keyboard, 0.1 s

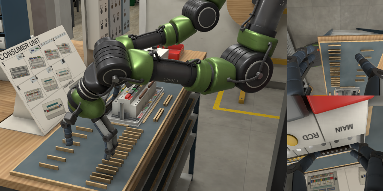R -124 585 1210, -20 98 6, -44 -4 -90, 71, tips 0 -44 146, 12 44 147, -12 44 147. L -125 480 754, 1 100 1, -91 0 42, 96, tips 0 57 145, 12 -56 147, -12 -56 147. Base. Camera 1509, 1 41 91, 100 -1 0

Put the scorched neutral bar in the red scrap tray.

R> z2 L> d1 x1
